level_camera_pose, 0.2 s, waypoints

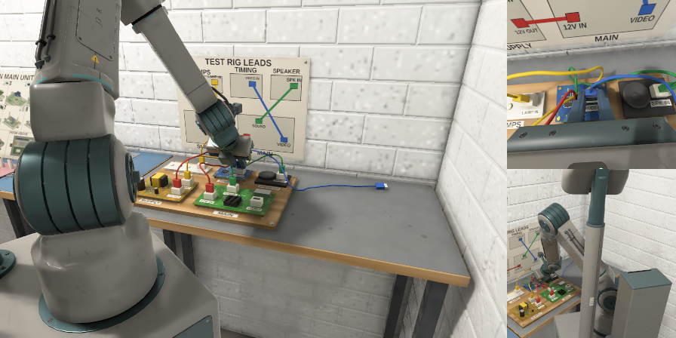R -43 350 842, 20 75 63, 95 0 -30, 18. Base. Camera 1204, 0 40 92, 100 1 0
R489588461520575563595500470018 B500500500

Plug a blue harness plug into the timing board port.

R489588461520575563595500470000
